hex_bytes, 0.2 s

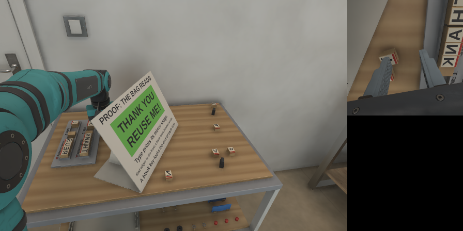R -262 550 687, 0 100 0, -91 0 -41, 43. Camera 631, 3 56 83, 100 -5 0

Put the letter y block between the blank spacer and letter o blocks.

7BC7478457FA8007C59C0
